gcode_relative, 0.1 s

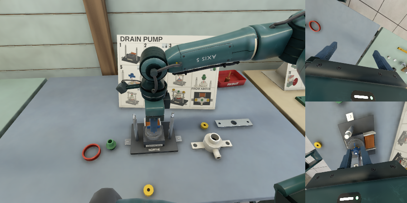R 405 -108 895, 0 0 -100, 98 -20 0, 28. L 402 348 1014, 0 0 -100, 0 100 0, 110. Base. Head -16 42. Camera 110 -23 1264, 72 -20 -67, -27 -96 0

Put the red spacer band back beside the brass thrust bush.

T1 G91 G1 X0.0 Y0.0 Z1.7
